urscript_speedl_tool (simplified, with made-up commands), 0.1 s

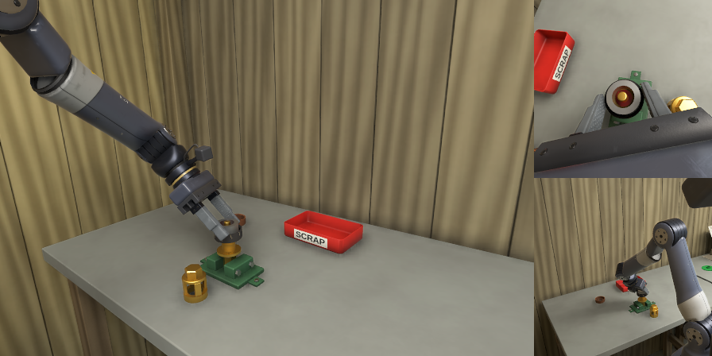R -89 272 624, 63 76 -18, -25 -2 -97, 56. Base. Camera 374, -1 27 96, 100 3 0

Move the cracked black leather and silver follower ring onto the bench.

speedl(in_tool([0.071, -0.006, -0.090, 0.00, 0.00, 0.00]), a=5)
rq_move(139)
set_base([0.000, 0.000, 0.00])
